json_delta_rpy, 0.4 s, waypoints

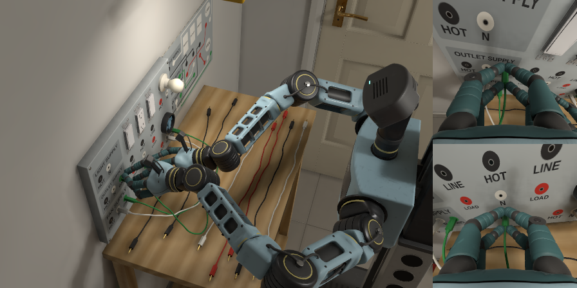R 644 137 135, 91 7 -40, 0 -98 -18, 0, tips 19 -6 131, 19 6 131, -19 9 132, -19 -8 132. L 647 273 221, 91 -8 -40, 0 -98 18, 0, tips 19 5 131, 19 -6 132, -19 -9 130, -19 9 130. Base. Camera 175 963 1169, 23 -66 -71, -94 -33 0

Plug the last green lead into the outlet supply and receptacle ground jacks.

{"right": {"position": {"x": 17.8, "y": -2.4, "z": -4.2}, "rotation": {"roll": 0.0, "pitch": -0.5, "yaw": -0.2}, "thumb": {"thumb_x": 0.0, "thumb_y": 4.4, "thumb_z": -1.7}, "index": {"index_x": 0.0, "index_y": -6.9, "index_z": -2.8}, "middle": {"middle_x": 0.0, "middle_y": -9.7, "middle_z": -3.3}, "ring": {"ring_x": 0.0, "ring_y": 8.5, "ring_z": -3.5}}, "left": {"position": {"x": 5.9, "y": -0.5, "z": -1.1}, "rotation": {"roll": 0.0, "pitch": -0.1, "yaw": 0.1}, "thumb": {"thumb_x": 0.0, "thumb_y": -5.8, "thumb_z": -2.7}, "index": {"index_x": 0.0, "index_y": 9.8, "index_z": -3.9}, "middle": {"middle_x": 0.0, "middle_y": 5.9, "middle_z": -1.8}, "ring": {"ring_x": 0.0, "ring_y": -4.9, "ring_z": -1.8}}, "base": {"forward": -0.2, "left": 0.0, "turn_left": 0.0}}
